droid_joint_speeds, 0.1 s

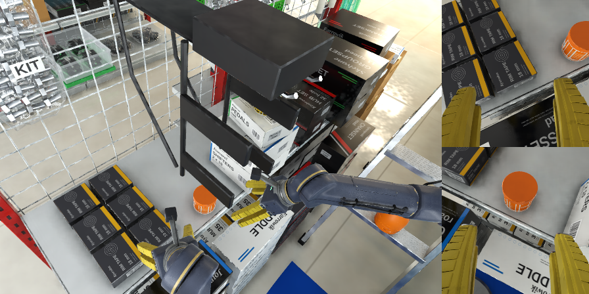R joints 23 20 -54 96 36 -68 -139, 566 -16 105, 51 35 -79, 55 -84 -2, 95. L joints 11 30 -35 105 28 -72 -125, 570 228 119, 63 -7 -77, -14 -99 -2, 96. Camera 280 333 836, 51 -42 -75, -55 -83 9

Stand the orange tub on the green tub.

[0.23, -0.13, -0.11, -0.50, -0.04, 0.61, -0.44, 0.14, 0.00, 0.00, 0.00, -0.01, 0.00, 0.00, 0.00, 0.14]
